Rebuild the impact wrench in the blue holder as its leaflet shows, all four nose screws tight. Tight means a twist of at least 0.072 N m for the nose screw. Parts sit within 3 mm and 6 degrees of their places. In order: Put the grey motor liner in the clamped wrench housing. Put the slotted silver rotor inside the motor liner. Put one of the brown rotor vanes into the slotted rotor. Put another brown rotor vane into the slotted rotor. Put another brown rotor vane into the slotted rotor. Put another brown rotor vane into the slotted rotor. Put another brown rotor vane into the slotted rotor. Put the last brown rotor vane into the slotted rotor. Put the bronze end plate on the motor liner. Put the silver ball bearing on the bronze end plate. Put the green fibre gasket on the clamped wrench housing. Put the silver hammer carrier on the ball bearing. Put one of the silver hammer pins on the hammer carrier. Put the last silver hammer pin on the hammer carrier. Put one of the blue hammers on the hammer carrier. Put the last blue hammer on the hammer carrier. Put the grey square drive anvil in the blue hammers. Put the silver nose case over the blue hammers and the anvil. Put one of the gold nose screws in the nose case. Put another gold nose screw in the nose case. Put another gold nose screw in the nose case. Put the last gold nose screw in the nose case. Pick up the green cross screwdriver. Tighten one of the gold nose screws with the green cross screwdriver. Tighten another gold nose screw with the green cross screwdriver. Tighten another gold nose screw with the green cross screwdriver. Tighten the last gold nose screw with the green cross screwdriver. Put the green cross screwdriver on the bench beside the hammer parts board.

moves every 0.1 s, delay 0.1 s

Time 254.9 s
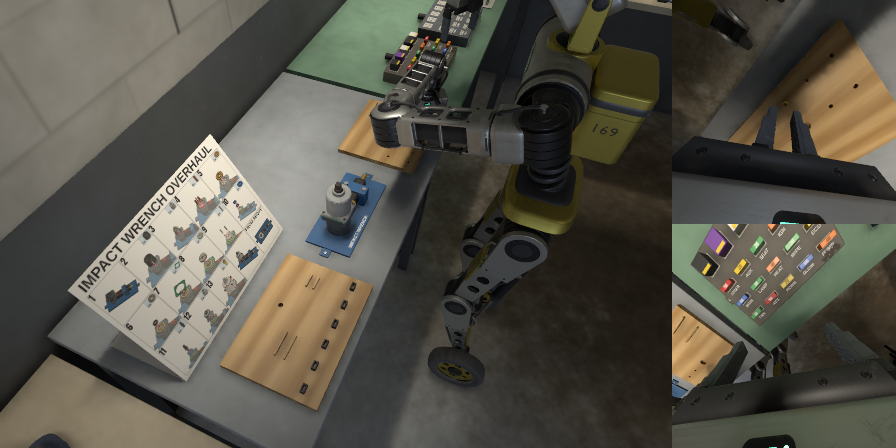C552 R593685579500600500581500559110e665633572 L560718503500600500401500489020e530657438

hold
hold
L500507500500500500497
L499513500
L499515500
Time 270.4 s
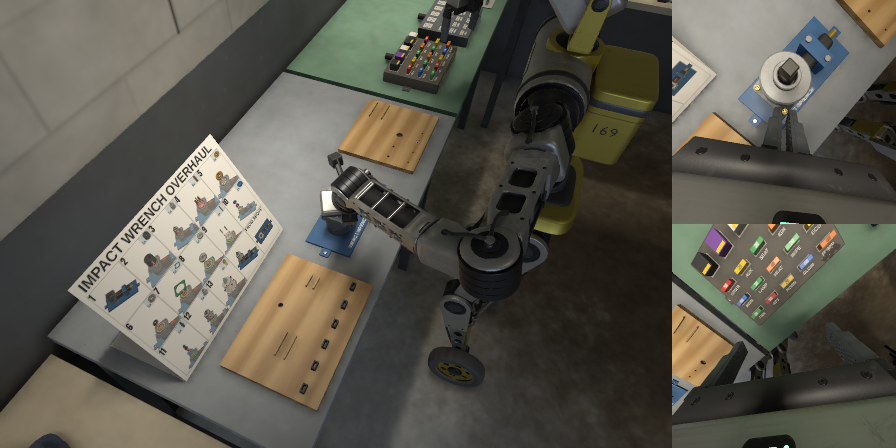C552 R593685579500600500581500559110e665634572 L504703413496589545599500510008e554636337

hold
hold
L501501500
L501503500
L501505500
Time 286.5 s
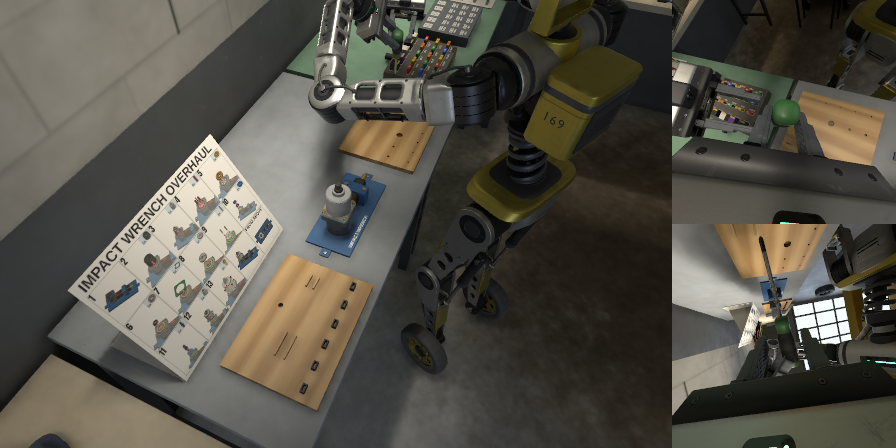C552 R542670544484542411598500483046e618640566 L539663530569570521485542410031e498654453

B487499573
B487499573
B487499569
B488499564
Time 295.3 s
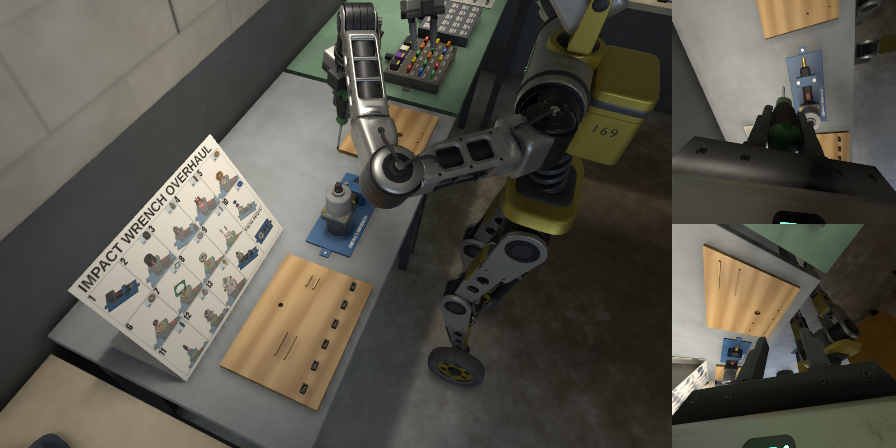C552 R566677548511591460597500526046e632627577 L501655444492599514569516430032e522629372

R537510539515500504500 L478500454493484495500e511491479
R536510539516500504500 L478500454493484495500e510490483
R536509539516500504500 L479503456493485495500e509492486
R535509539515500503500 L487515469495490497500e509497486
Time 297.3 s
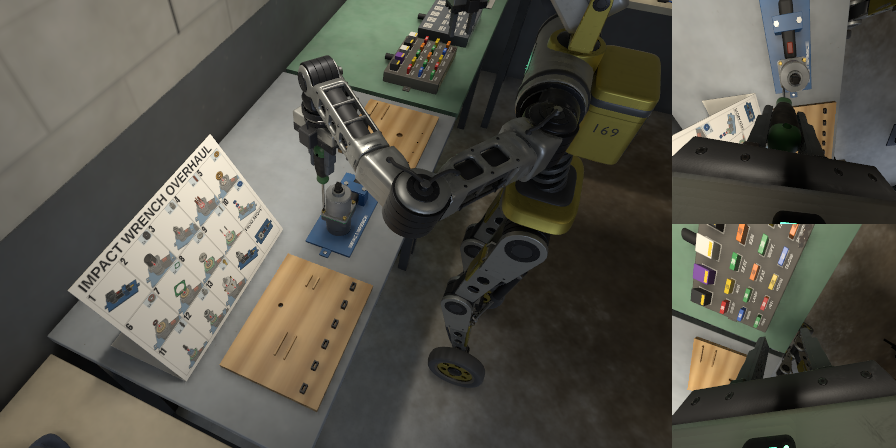C552 R594685579500600500596500526046e666633571 L492671420500600500556500417032e529630360

L500502500500558499500e500500500
L500502500500559499500
L500502500500560500500
L501502500500559500500
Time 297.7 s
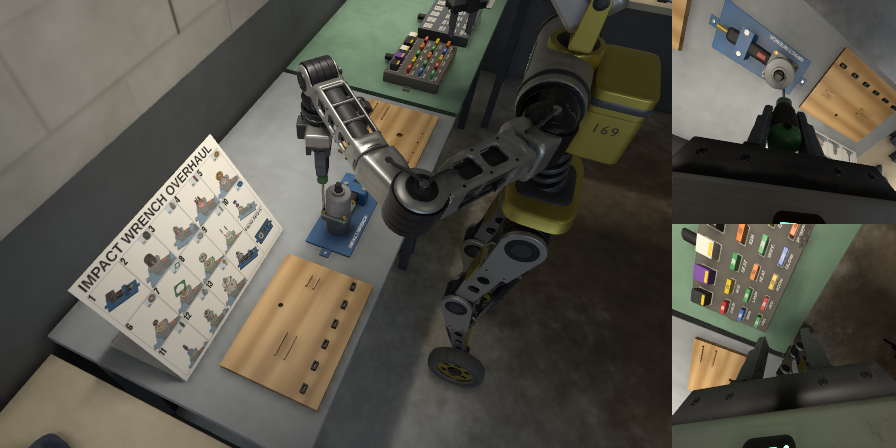C552 R594685579500600500596500526046e666633571 L492671420500600499470499405032e529630360

L500502500500559499500
L500502500500559499500e501498499
L500502500500559499500
L500502499500559499500
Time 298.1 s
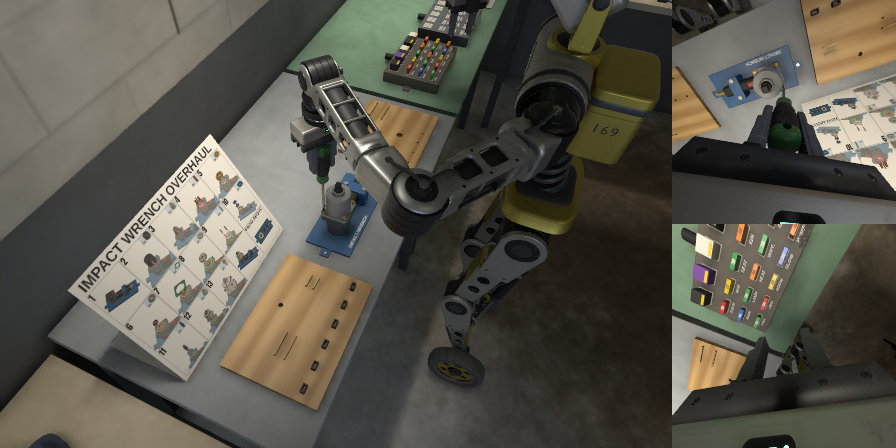C552 R594685579500600500596500526046e666633571 L492671420500600499411499453032e529630360

L500502499500559500500
L500502499500559500500
L500502500499559500500
L500502500499559500500
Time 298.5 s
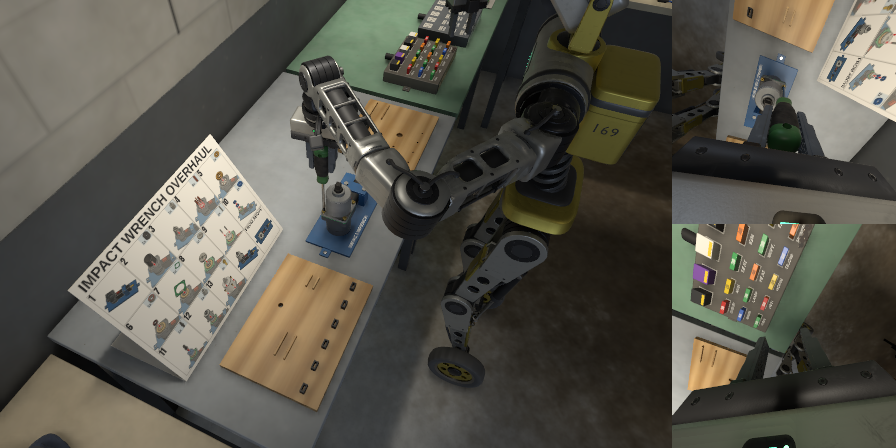C552 R595684579500600500596500526046e666633571 L492671420499600500414499550032e529631360

L500502500499559500500e501499499
L500502499500559500500
L499502499500559500500
L499502500499559500500
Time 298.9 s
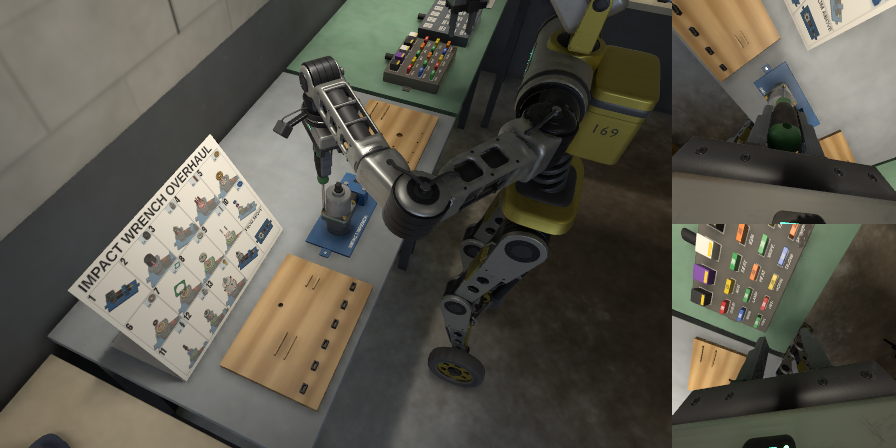C552 R595684579500600500596500526046e666633571 L492671420499600501485499599032e529631359

L500502500499559500500
L500502500500555500500e501499499
L500502500500534500500
L499502500500512500500
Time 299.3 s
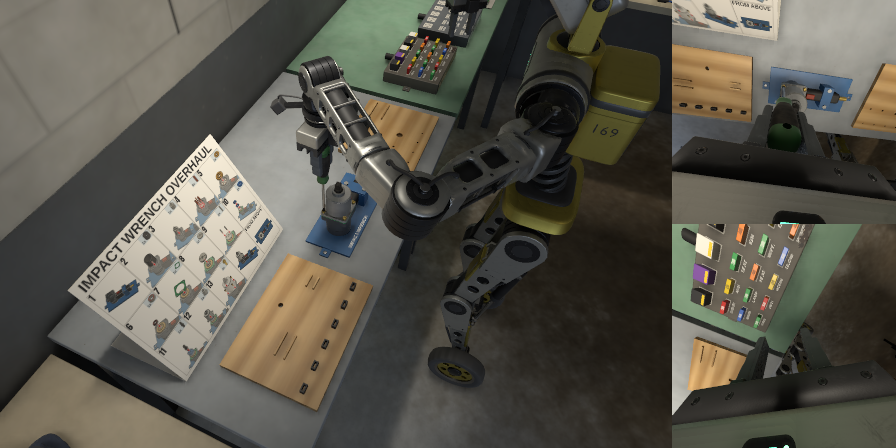C552 R595684579500600500596500526046e666634571 L492671420500600500555500583032e529630359

hold
hold
L500500500500497501500
L500497500500491501500
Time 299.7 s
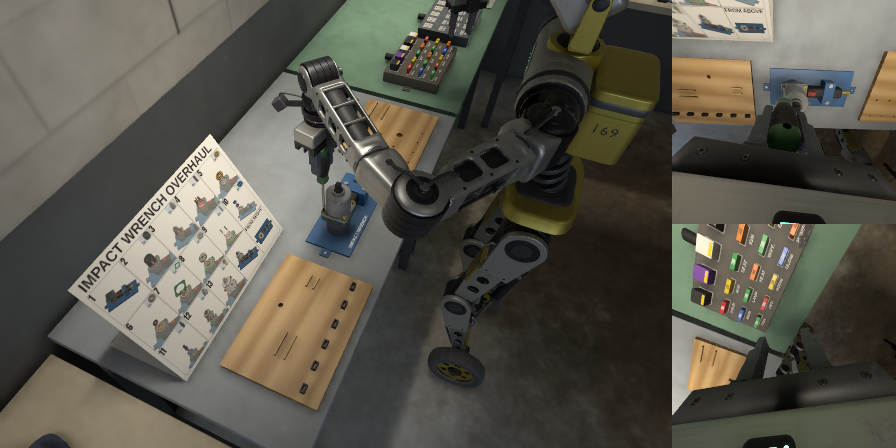C552 R594684579500600500596500526046e666634571 L492671420500600500556500583032e529630359

L499497500500472500500
L499498500500454500500
L500500500500446500500
L501500500500444500500
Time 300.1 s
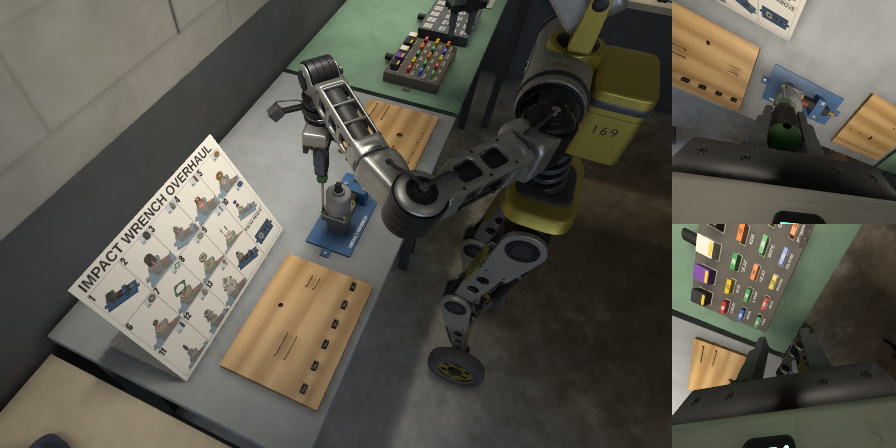C552 R594684579500600500596500526046e666634571 L492670420499600500498500600032e529631360

L501500500500444500500e501497499
L500499500500444500500
L500499500500444500500
L500500500500444500500
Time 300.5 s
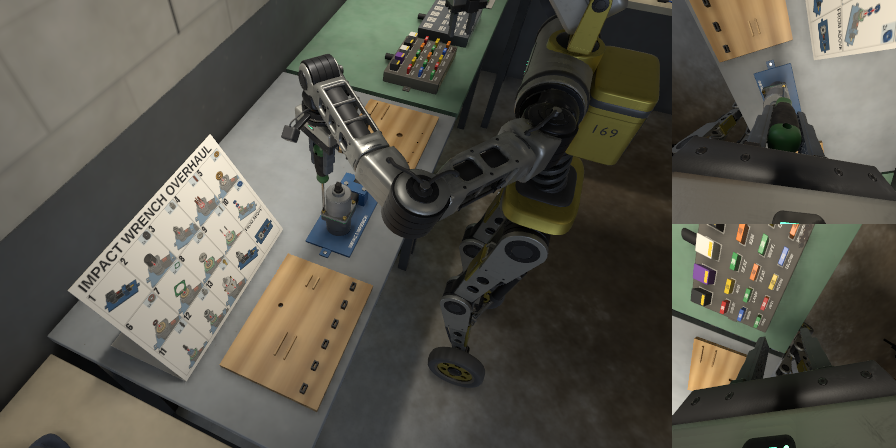C552 R594684579500600500596500526046e666634571 L492670420500600499423500564032e529630360

L500500500500444500500
L500500500500444501500
L500500500500444501500e500498500
L500499500500444500500
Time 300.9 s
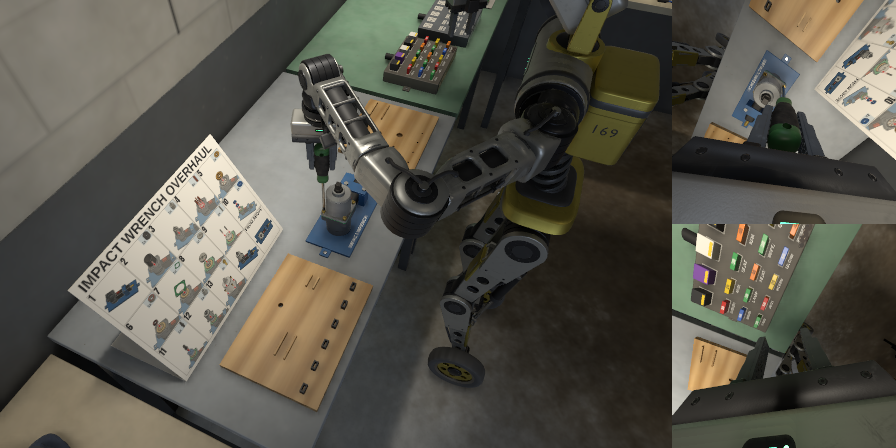C552 R594684579500600500596500526046e666633571 L492670420500600499401499483032e529630360

L500499500500443500500
L500500500500443500500
L500500500500444500500e501497499
L500500500500444500500
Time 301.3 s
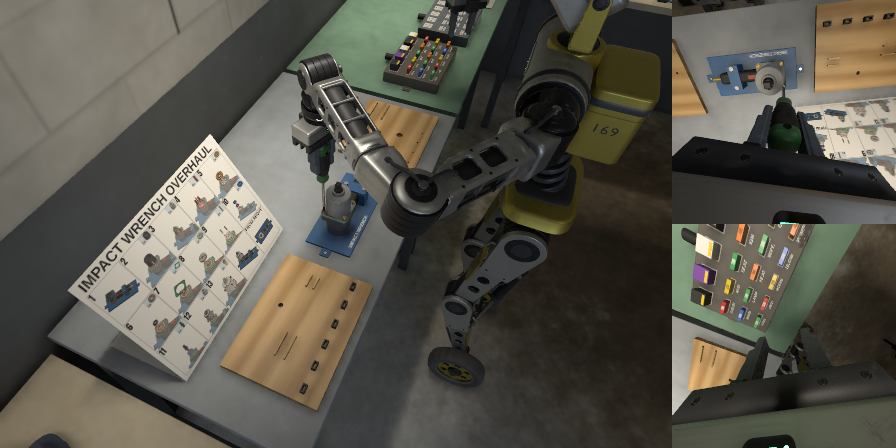C552 R594685579500600500596500526046e666633571 L492670420501600499449500414032e529629360

L500499500500444500500
L500500500500444500500
L500500500500444500500
L500500500500444500500
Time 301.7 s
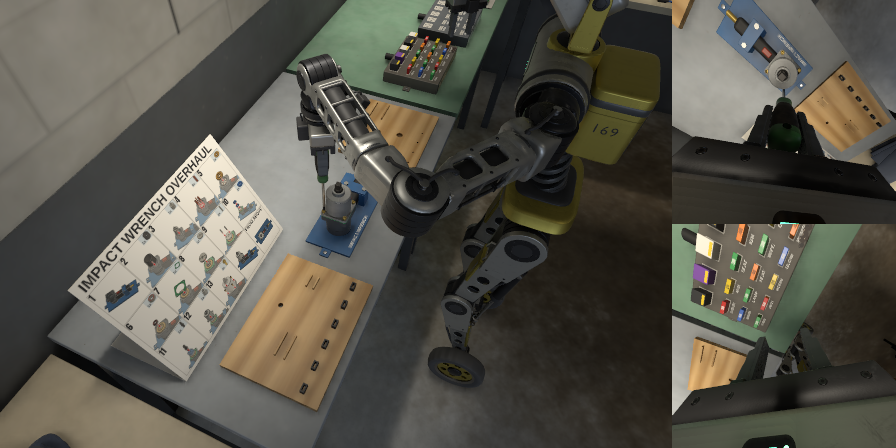C552 R594684579500600500596500526046e666633571 L492670420501600500532500405032e529629360

L500500500500444500500e501497499
L500500500500447500500
L500501500500467500500
L501504500500492500500
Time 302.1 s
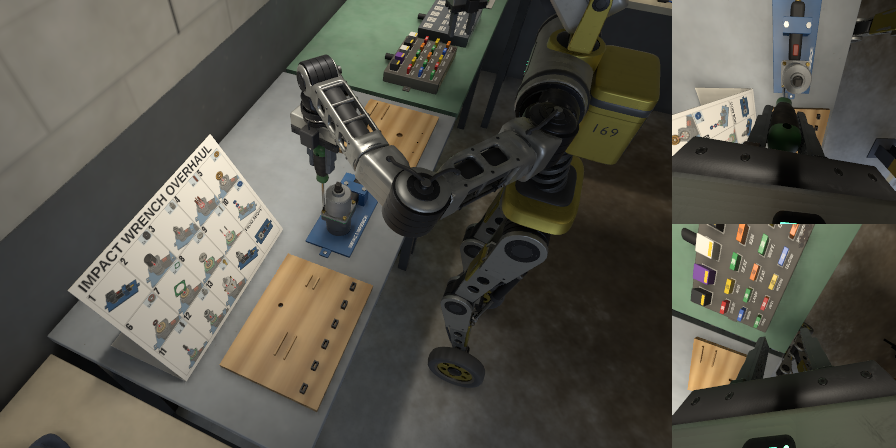C552 R594684579500600500596500526046e666633571 L492670420501600500586500449032e529629359

L500503500500517500500
L500502501500536500500
L500502501500548500500
L500502500500555500500
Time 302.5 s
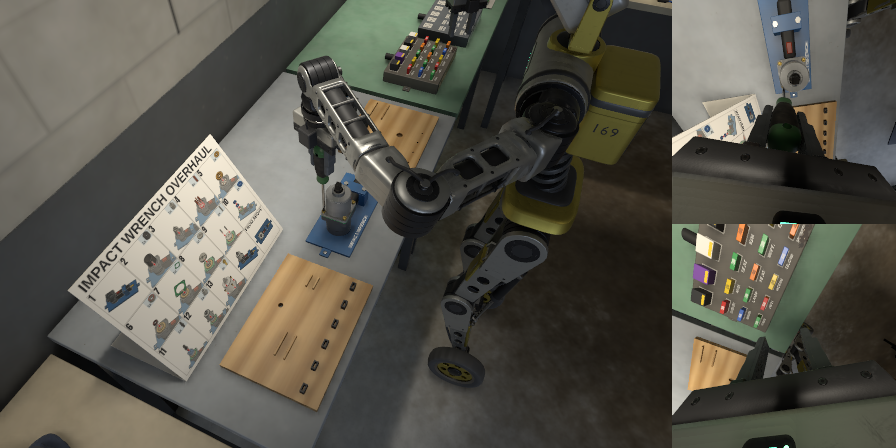C552 R594684579500600500596500526046e666633571 L492671420501600499554499416032e529629360

L500502500500559500500e501498499
L500502500500559500500
L500502500500559499500
L500502500500559499500
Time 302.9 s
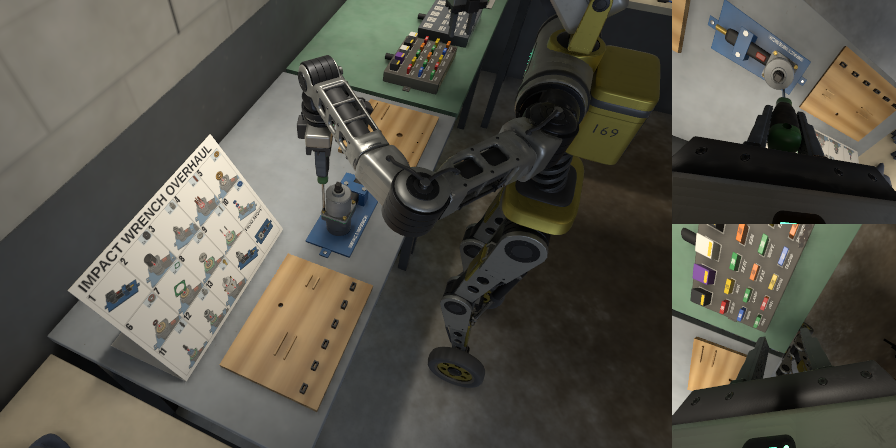C552 R595685579500600500596500526046e666633571 L492671420500600499469499405032e529629360

L500502500500559499500
L500502500500559500500
L500502499500559500500
L500502499500559499500e501498499
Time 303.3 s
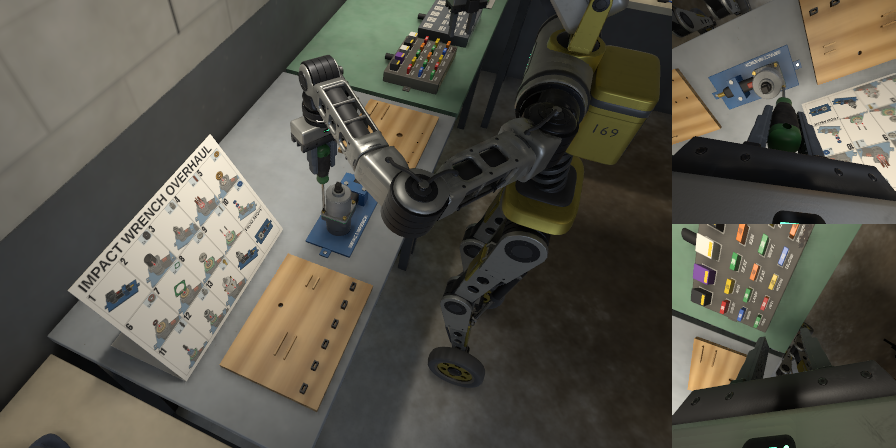C552 R594684579500600500596500526046e666633571 L492671420499600499406499465032e529630360

L500502500500559499500
L500502500500559499500
L500502500500559500500
L500502500500559500500
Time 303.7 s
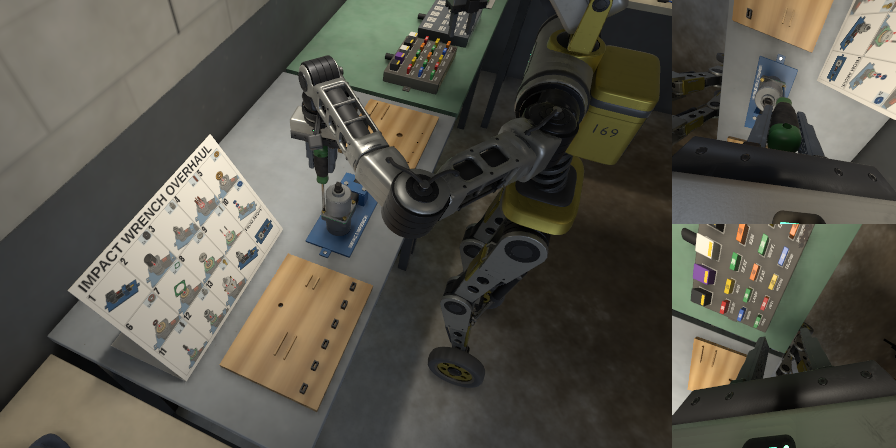C552 R594684579500600500596500526046e666633571 L492671420499600499414500551032e529630360

L500502500500560500500
L500502500500560500500
L500502500500559500500e501499499
L500502500500559500500
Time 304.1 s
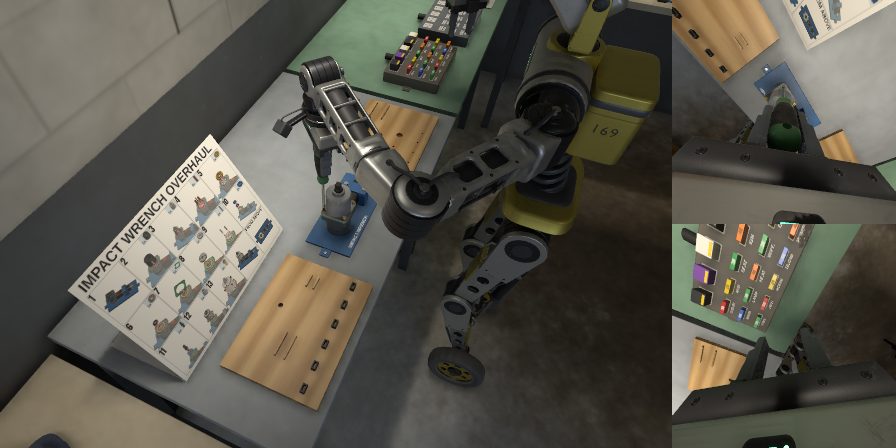C552 R594684579500600500596500526046e666634571 L492671420499600500487500599032e529630359

L500502500500559500500
L499502500500555500500
L499502500500534500500
L500501500500512500500
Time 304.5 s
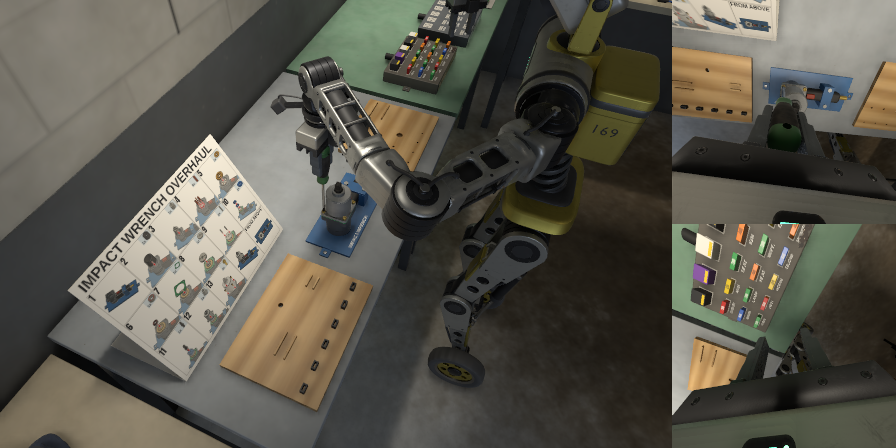C552 R594684579500600500596500526046e666634571 L492671420500600501557500582032e529631359

hold
hold
hold
L500499500500497500500
L499497500500491500500
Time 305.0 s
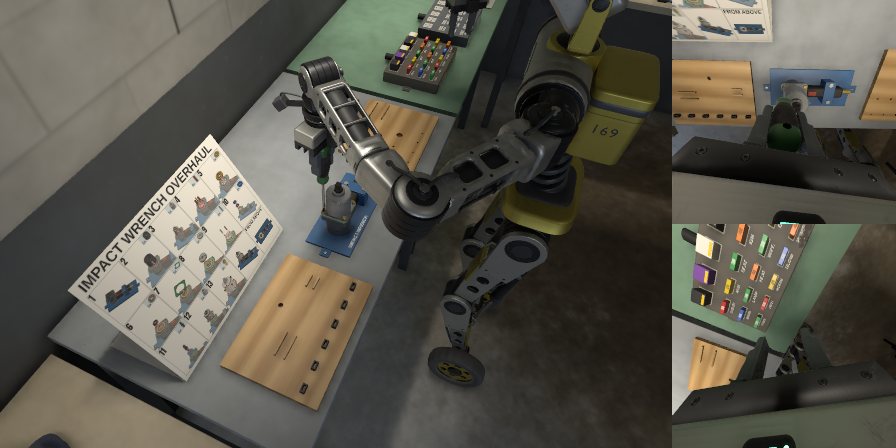C552 R594684579500600500596500526046e666634571 L492671420500600500558500581032e529631359

L499497500500472500500
L500498500500453500500e501496499
L500500500500446500500
L500500500500445500500
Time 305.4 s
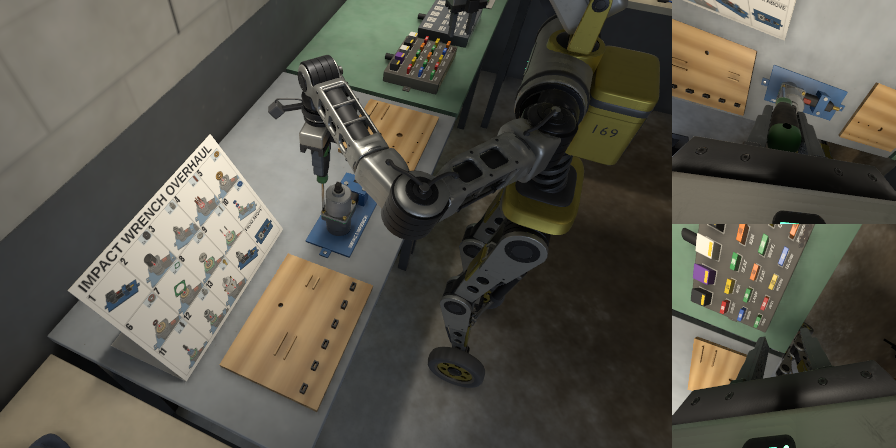C552 R594684579500600500596500526046e666634571 L492670420500600500510500599032e529630359

L500500500500444500500
L500499500500444500500
L500499500500444500500
L500500500500444501500
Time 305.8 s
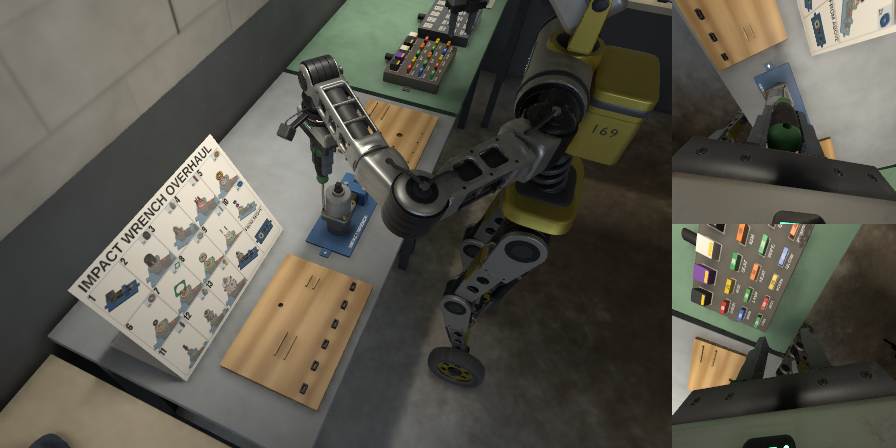C552 R594684579500600500596500526046e666634571 L492670420500600500432500573032e529630360

L500500500500444501500e501496499
L500500500500444500500
L500499500500443500500
L501500500500444500500
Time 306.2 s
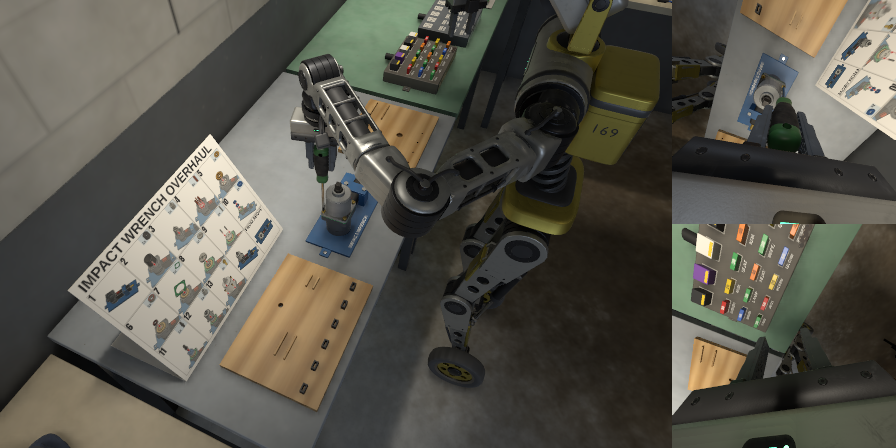C552 R594684579500600500596500526046e666633571 L492670420500600499400500496032e529629360

L500500500500444500500
L500500500500444500500
L500500500500444500500
L501500500500444500500e501496499
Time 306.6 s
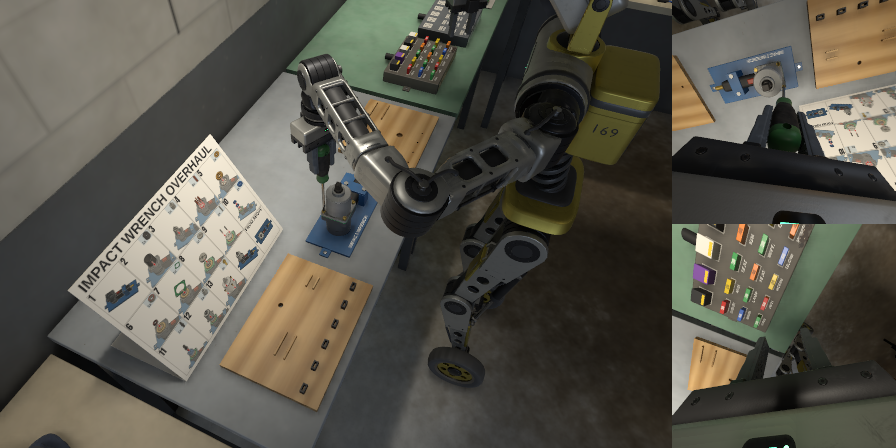C552 R594684579500600500596500526046e666633571 L492670420500600499438500421032e529630360

L500499500500444500500
L500499500500444500500
L500500500500443500500
L500500500500443500500
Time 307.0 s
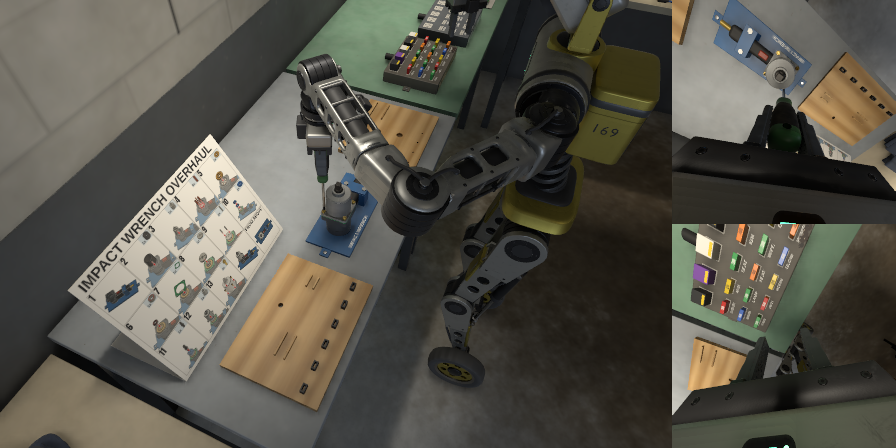C552 R594684579500600500596500526046e666633571 L492670420501600500520500402032e529629360

L500500500500444500500
L500500500500448500500
L500502500500468500500
L500504500500492500500
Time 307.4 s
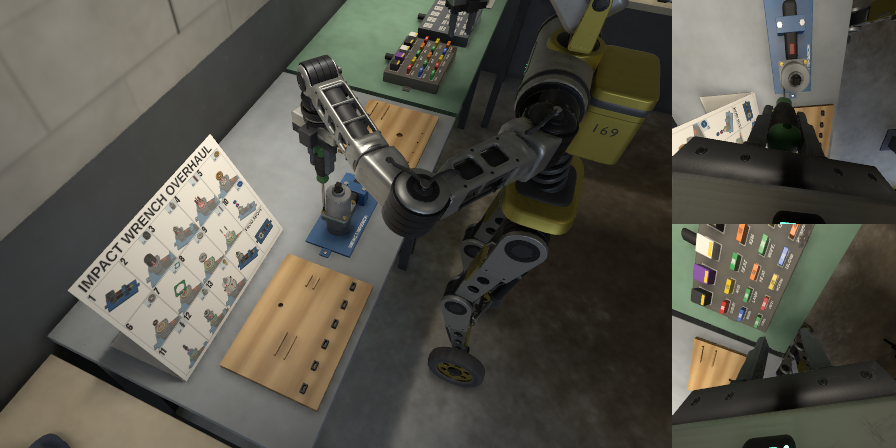C552 R594684579500600500596500526046e666633571 L492670420501600501584500445032e529629359

L500503500500517500500e501497499
L500501501500536500500
L500502500500548500500
L500502500500555500500
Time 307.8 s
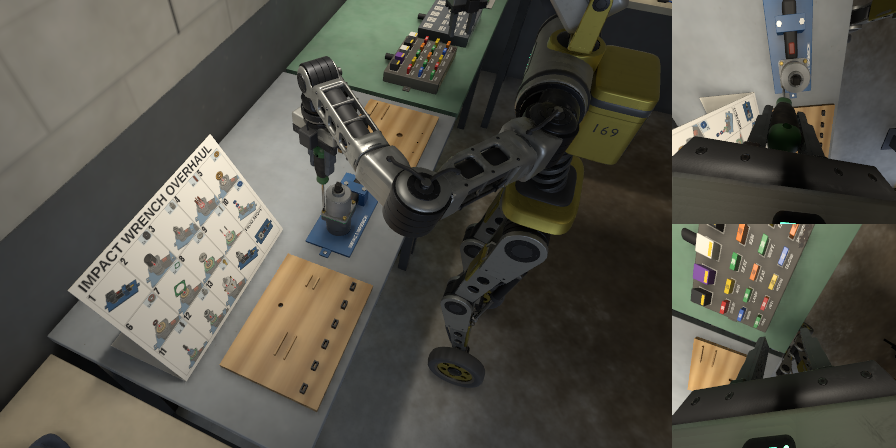C552 R594684579500600500596500526046e666633571 L492671420501600500561499421032e529629360

L500502500500558500500
L500501500500559500500
L500501500500559500500
L500502500500559500500e500500500
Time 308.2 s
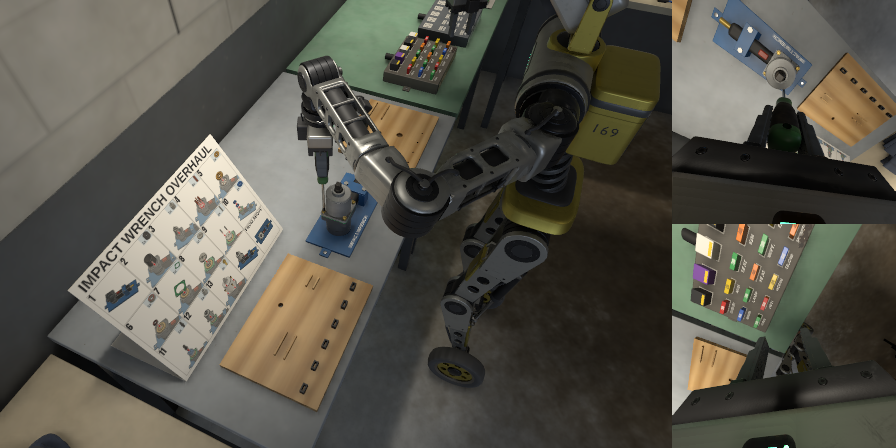C552 R594685579500600500596500526046e666633571 L492671420500600499477499403032e529630360

L500502500500559499500
L500502500500558499500
L500502500500558500500
L500502499500559500500e501500499
